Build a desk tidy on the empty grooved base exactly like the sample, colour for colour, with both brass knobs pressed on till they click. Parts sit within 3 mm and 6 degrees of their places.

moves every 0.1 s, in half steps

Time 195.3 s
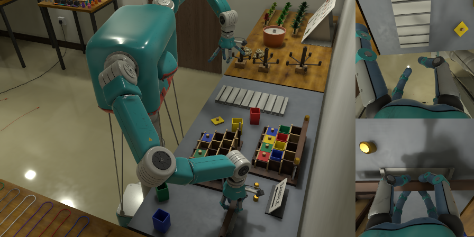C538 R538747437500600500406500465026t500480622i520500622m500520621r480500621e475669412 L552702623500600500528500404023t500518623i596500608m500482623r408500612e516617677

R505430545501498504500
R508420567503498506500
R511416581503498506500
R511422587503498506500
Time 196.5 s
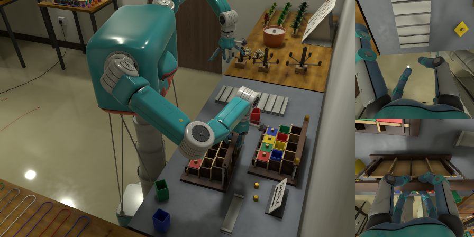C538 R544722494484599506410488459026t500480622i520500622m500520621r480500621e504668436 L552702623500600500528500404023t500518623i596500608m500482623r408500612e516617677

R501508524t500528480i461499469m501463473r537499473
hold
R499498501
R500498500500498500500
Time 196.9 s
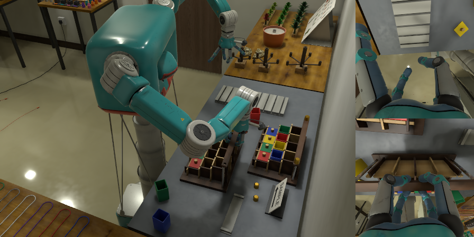C538 R544723496484599506410488459026t500480622i520500622m500520621r480500621e505668438 L552702623500600500528500404023t500518623i596500608m500482623r408500612e516617677

hold
R499496501500500500500
hold
R497498500
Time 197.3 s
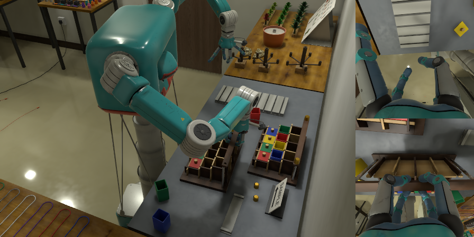C538 R545723496484599506410488459026t500480622i520500622m500520621r480500621e505668439 L552702623500600500528500404023t500518623i596500608m500482623r408500612e516617677

R499502499500502500500
R499506499500504500500
R497508500
R497508500
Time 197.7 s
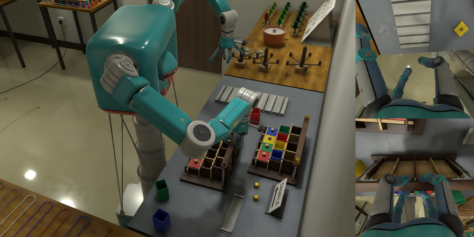C538 R544725496484598506409487461026t500480622i520500622m500520621r480500621e505669439 L552702623500600500528500404023t500518623i596500608m500482623r408500612e516617677

R499506501
R499504501
R496502501
R496500501
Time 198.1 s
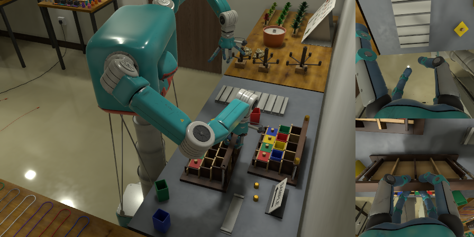C538 R544726496484598506409488460026t500480622i520500622m500520621r480500621e505670439 L552702623500600500528500404023t500518623i596500608m500482623r408500612e516617677

R496500501t500528480i461499469m501463472r537499473
R496500501i461499469m501463472r537499473
R496500501499500496500i461499468m501463472r537499473
R496502501497500489500i461499468m501463472r537499473
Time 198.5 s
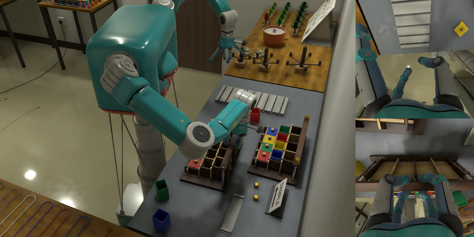C538 R544726496485599506409489461026t500480622i520500622m500520621r480500621e504670439 L552702623500600500528500404023t500518623i596500608m500482623r408500612e516617677

R496504501495500486500i461499468m501463472r537499473
R496506501493500484500i461499468m501463472r537499473
R496508501493500484500i461499468m501463472r537499473
R496508501496500487500i461499468m501463472r537499473
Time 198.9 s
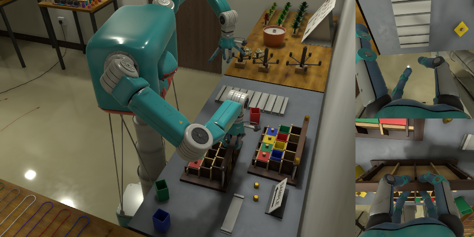C538 R544729496498600501408498461026t500480622i520500622m500520621r480500621e503671437 L552702623500600500528500404023t500518623i596500608m500482623r408500612e516617677

R497508500497500491500i461499468m501463472r537499473
R499506501i461499468m501463472r537499473
R499504501i461499468m501463472r537499473
R499504501t500524485i467499477m501468480r531499480
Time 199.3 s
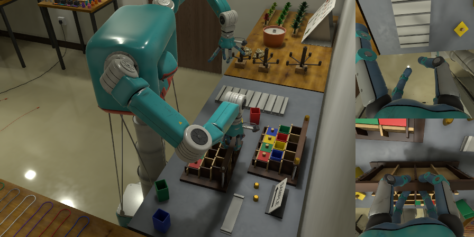C538 R544730496500600500408500461026t500480622i520500622m500520621r480500621e502672437 L552702623500600500528500404023t500518623i596500608m500482623r408500612e516617677

Rt500510495i485499493m501486494r513499494
Rt500499500i501500500m500500501r500500501
Rt500498500i501500500m500502500r498500500
Rt500498500i502500500m500503500r497500500
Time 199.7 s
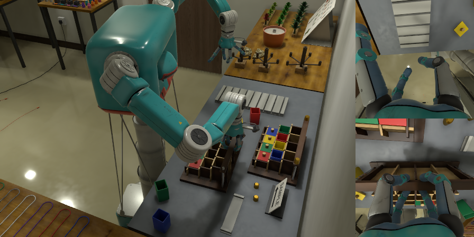C538 R544730496500600500408500461032t500477622i523500623m500523622r477500622e502672437 L552702623500600500528500404023t500518623i596500608m500482623r408500612e516617677

Rt500497499i502500499m500503499r497500499
Rt500498500i502500500
Rt500498500i502500500r498500500
Rm500501500r499500500
hold
Rt500501500
Rt500501500
hold
R499496499t500498500i503500500m500503500r498500500
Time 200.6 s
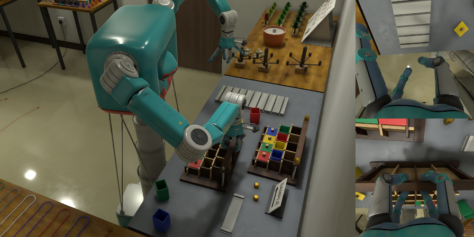C538 R544731496500600500408500461037t500475622i526500622m500525622r475500622e502672437 L552702623500600500528500404023t500518623i596500608m500482623r408500612e516617677

R499492499t500496501m500504501r497500501
R497486500t500495501i505500501m500505501r495500501
R499474501t500495501i505500501m500505501r495500501
R500464500r496500501
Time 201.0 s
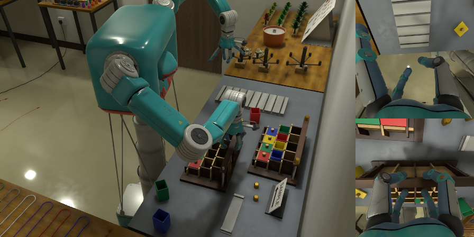C538 R543727496500600500408500461047t500470623i531500623m500530623r470500623e502671437 L552702623500600500528500404023t500518623i596500608m500482623r408500612e516617677

R504460490500504500500
R508464476500506500500t500499500
R517478451500512500500t500499500r499500500
R526492429500518500500t500503500i496500500m500497500r503500500
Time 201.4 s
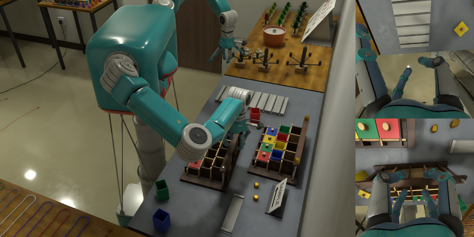C538 R546721491500600500406500466050t500468623i532500623m500531623r468500623e502667433 L552702623500600500528500404023t500518623i596500608m500482623r408500612e516617677

R532510412500524500500t500505500i495500500m500496500r505500500
R535524403500526500500i495500500
R537538399500526500500t500505500i495500500m500496500r505500500
R535546403500524500500t500503499i496500499m500497499r504500499
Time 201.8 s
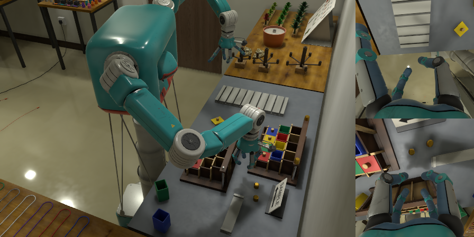C538 R555728467500600500401500486040t500474623i526500623m500527623r474500623e497666426 L552702623500600500528500404023t500518623i596500608m500482623r408500612e516617677

R532552409499522501500t500512495i483500493m500484494r517500493
R531552413497522500500t500502500i497500499m500498500r503500499
R523550434499518499500t500508497i488500495m500489496r512500495
R514546454499512499500t500494502i507500503m500506503r493500503
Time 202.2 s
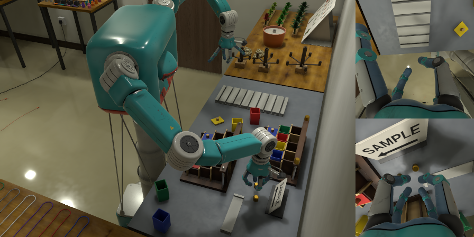C538 R561740451499600500400499501024t500481621i516500620m500518620r484500620e495668426 L552702623500600500528500404023t500518623i596500608m500482623r408500612e516617677

R506532478t500495502i507500503r493500503
R502518493499502499500
R500508500
hold
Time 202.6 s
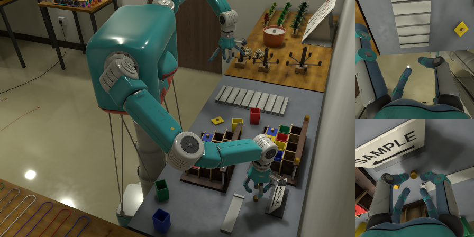C538 R562744449500600499400500503036t500475623i524500623m500524623r476500623e496670428 L552702623500600500528500404023t500518623i596500608m500482623r408500612e516617677

hold
R499506501
R498516504503500500500
R497528506
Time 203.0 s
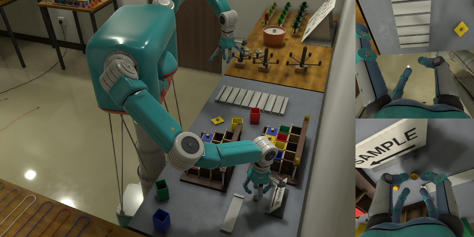C538 R562747449500600501400500503036t500475623i525500623m500525623r475500623e496671428 L552702623500600500528500404023t500518623i596500608m500482623r408500612e516617677

R498534504
R498534504
R500528503
R499518501
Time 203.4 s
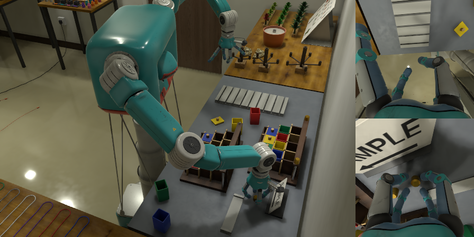C538 R562754450500600501400500503036t500475623i525500623m500525623r475500623e496674432 L552702623500600500528500404023t500518623i596500608m500482623r408500612e516617677

R499510501
R499504499
hold
hold
R499496501t500505500i496500500m500497500r504500500
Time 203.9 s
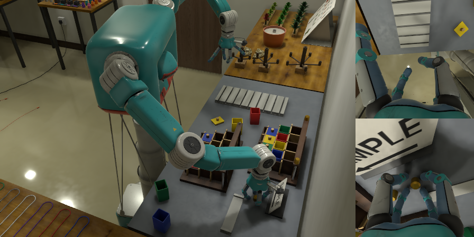C538 R562756450500600501400500503036t500475623i525500623m500525623r475500623e497675433 L552702623500600500528500404023t500518623i596500608m500482623r408500612e516617677

Ri495500500m500496500r505500500
Rt500505500i495500500m500496500
Rt500505500i494500500m500496500r505500500
Rt500505500i494500500m500496500r505500500
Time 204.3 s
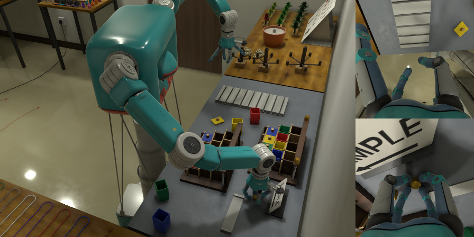C538 R562755450500600501400500503028t500480623i520500623m500521623r480500623e497675433 L552702623500600500528500404023t500518623i596500608m500482623r408500612e516617677

Rt500505500i494500500m500496500r505500500
Rt500505500i494500500m500495500r505500500
Rt500505500i494500500m500495500r505500500
Rt500506500m500495500r505500500
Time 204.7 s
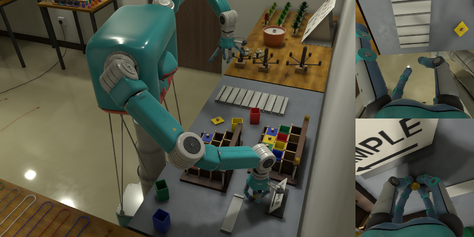C538 R562755450500600501400500503017t500486624i514500624m500516623r485500624e497675433 L552702623500600500528500404023t500518623i596500608m500482623r408500612e516617677

Rt500502499i497500499m500499500r502500499
Rt500513492i480500488m500482490r519500489
Rt500524482i466500472m500468475r533500474
Rt500530475i459500459m500460463r540500461
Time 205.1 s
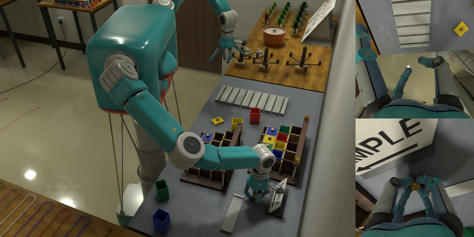C538 R562755450500600501400500503013t500488623i513500624m500515623r486500623e496675433 L552702623500600500528500404023t500518623i596500608m500482623r408500612e516617677

Ri460500461r539500462
Rt500528477m500462466r539500464
hold
Rm500462465
hold
R500490500
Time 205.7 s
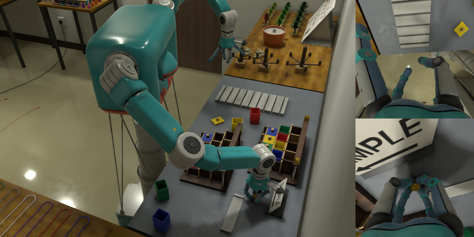C538 R562755450500600501400500503012t500489622i512500623m500514622r487500622e497675433 L552702623500600500528500404023t500518623i596500608m500482623r408500612e516617677

R497482500
R496468501
R490456504500496500500
R477438511500490500500
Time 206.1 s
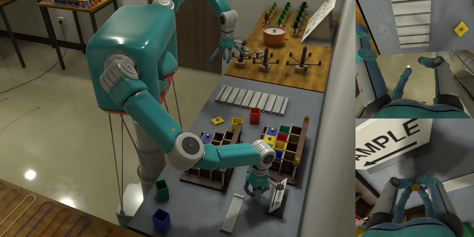C538 R561749450500600501400500502012t500489622i512500623m500514622r487500622e495673429 L552702623500600500528500404023t500518623i596500608m500482623r408500612e516617677

R459424517500484500500e470478454
R443414524500476500500
R434410529500472500500
R427412534501470501500
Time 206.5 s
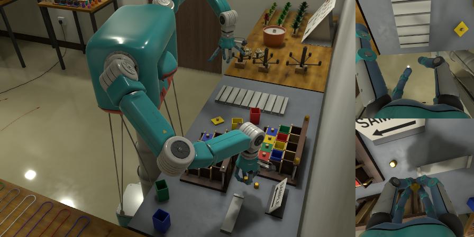C538 R550732455501600500401501485011t500489622i512500623m500514622r487500622e488666418 L552702623500600500528500404023t500518623i596500608m500482623r408500612e516617677

R423420535501468501500
R427444534501470501500
R437470530501474501500
R456490520501482501500
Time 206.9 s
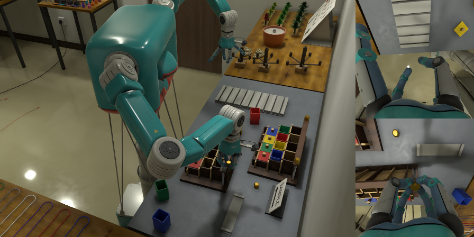C538 R536720462501600500406501465011t500489622i512500623m500514622r487500622e482661412 L552702623500600500528500404023t500518623i596500608m500482623r408500612e516617677

R476500512501490501500
R489502505
hold
hold
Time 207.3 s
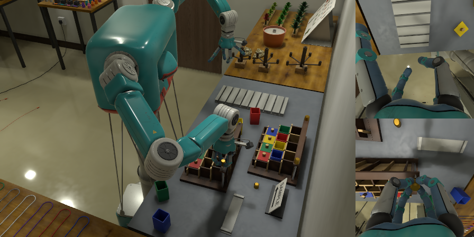C538 R531720464500600501409501459011t500489622i512500623m500514622r487500622e481661411 L552702623500600500528500404023t500518623i596500608m500482623r408500612e516617677

hold
R500500500499498501500
R501504501
R503508503497500500500
R501508501
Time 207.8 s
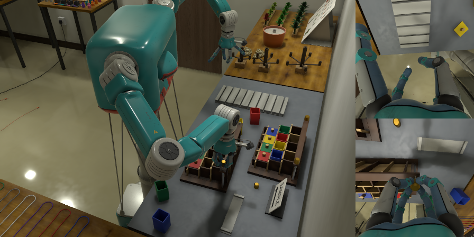C538 R531721464500600500409499459011t500489622i512500623m500514622r487500622e482662412 L552702623500600500528500404023t500518623i596500608m500482623r408500612e516616677

R500506500
R497506500
R497504500
R499504501
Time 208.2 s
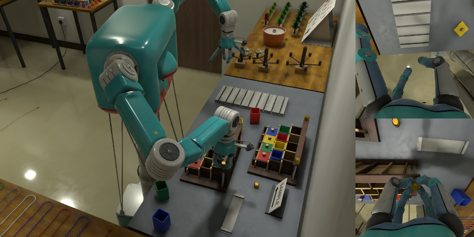C538 R531723464500600499409499459011t500489622i512500623m500514622r487500622e482663412 L552702623500600500528500404023t500518623i596500608m500482623r408500612e516617677

R500504500
R499506501
R499510501
R499510501
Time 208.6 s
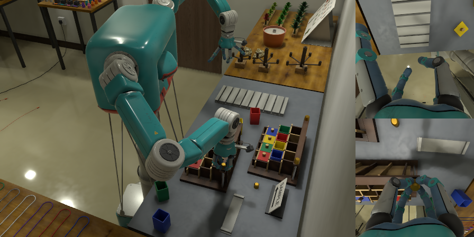C538 R531725464500600499409499459011t500489622i512500623m500514622r487500622e482663413 L552702623500600500528500404023t500518623i596500608m500482623r408500612e516617677

R499508501
R500506503
R500508503
R499510501
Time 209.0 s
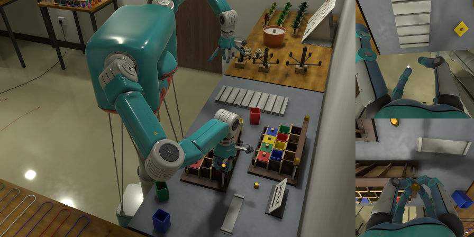C538 R531726464500600499409499459011t500489622i512500623m500514622r487500622e482664413 L551702623500600500528500404023t500518623i596500608m500482623r408500612e516616677

R499512501
R497512503
R500498500500500500500
R499498501t500527478i461501462r538501465
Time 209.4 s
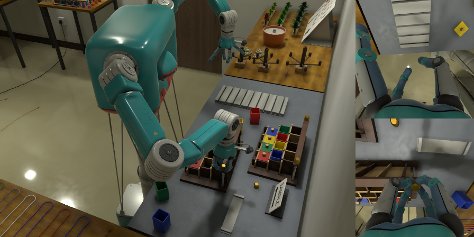C538 R531726463500600499409500459011t500489622i512500623m500514622r487500622e481664413 L551702623500600500528500404023t500518623i596500608m500482623r408500612e516617677

hold
hold
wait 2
R498496504
R498494504
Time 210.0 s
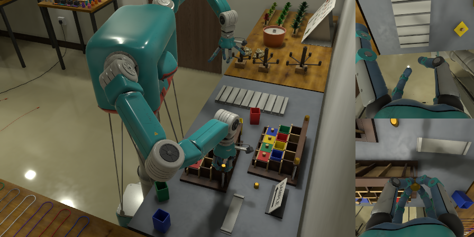C538 R531726463500600499409500459011t500489622i512500623m500514622r487500622e481664413 L552702623500600500528500404023t500518623i596500608m500482623r408500612e516617677

Ri460501461m500462464r538501465
Ri460501461r538501465
Ri460501462r538501465
R498494504i460501462r538501465
Ri460501462r538501465
Rt500527479i460501462r538501465
Ri460501462r538501465
R498492504i460501462r538501465
R498490504i460501461r538501465
Ri460501462r538501465
Ri460501461r538501465
Ri460501461r538501465
Ri460501461r538501465
Ri460501462r538502465
Ri460501462r538502466
R499496501i460501462r538502466
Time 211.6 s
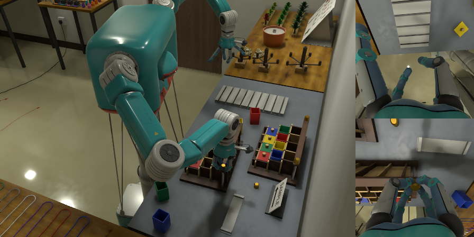C538 R531726464500600499409499459011t500489622i512500623m500514622r487500622e481664413 L552702623500600500528500404023t500518623i596500608m500482623r408500612e516616677

Ri460501462r538502466
Ri460502462r538502466
Ri460502462r538502466
R499496501i460502462r538502466
Ri460502462r538502466
Ri460502462r538502466
Ri460502462r538502466
Rt500526480i461502464m500463466r537502468
Rt500514492i478501486m500479487r521501487
Rt500499500i499500500m500499500r501500500
Rt500498500i501500500m500501500r499500500
R499498501t500498500i502500500m500502500r498500500
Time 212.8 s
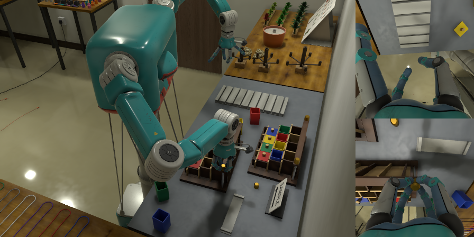C538 R531726464500600499409500459016t500487623i514500624m500516623r486500623e481664413 L552702623500600500528500404023t500518623i596500608m500482623r408500612e516616677

Rt500497499i503500499m500503499r497500499
Rt500494500i506500499m500505500r495500500
Ri507500499m500506500r494500500
R499498499t500496501i505500500m500503501r496500501
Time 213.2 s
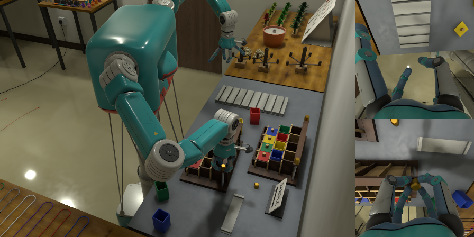C538 R531726464500600499409500459025t500482622i519500623m500520623r481500623e481664413 L552702623500600500528500404023t500518623i596500608m500482623r408500612e516617677

Ri502500501m500500501
Rt500499500
Rt500499500i499500500m500499500
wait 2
R500488503t500498500i502500500m500502500r498500500
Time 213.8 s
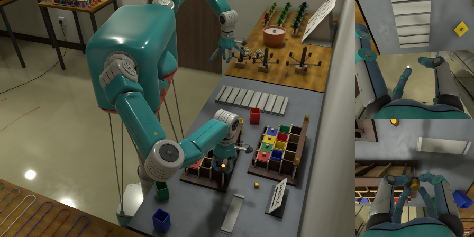C538 R531726464500600499409499459028t500479623i521500623m500520623r479500623e481664413 L552702623500600500528500404023t500518623i596500608m500482623r408500612e516617677

R500476503t500496500i504500500m500504500r496500500
R501464501
R503458500
R516464502500506500500
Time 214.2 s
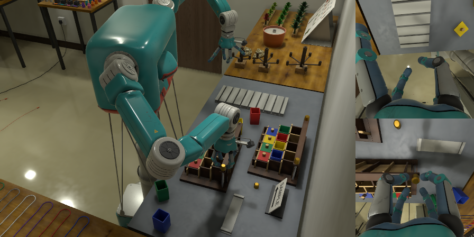C538 R532719464500600499409500459035t500476623i524500623m500524623r476500623e482661412 L552702623500600500528500404023t500518623i596500608m500482623r408500612e516617677

R535478502500514500500
R559508502501522501500
R578538503500530500500
R583566504500534500500
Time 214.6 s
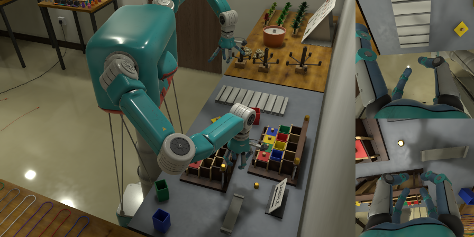C538 R544721464499600500403499474035t500476623i524500623m500524623r475500623e490663418 L552702623500600500528500404023t500518623i596500608m500482623r408500612e516616677

R583580504500532497500
R575582503500528497500
R565576502499526499500
R548558501499520499500
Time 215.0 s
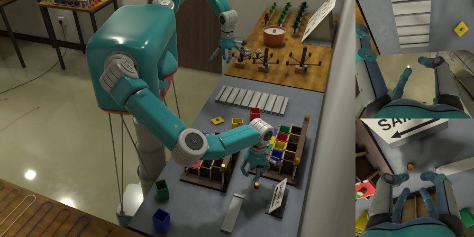C538 R562741465499600500400499498035t500476623i524500623m500524623r475500623e499671432 L552702623500600500528500404023t500518623i596500608m500482623r408500612e516616677

R528536501500512497500
R513514499
R504502499
hold
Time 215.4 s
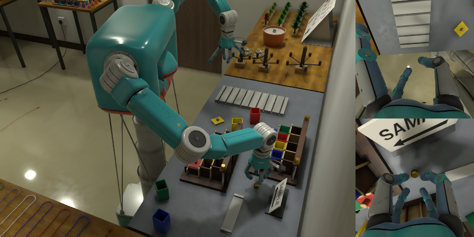C538 R565744465500600500400500502035t500476623i524500623m500524623r475500623e501672436 L552702623500600500528500404023t500518623i596500608m500482623r408500612e516616677

hold
R499506501
R497516500
R496528501500502500500
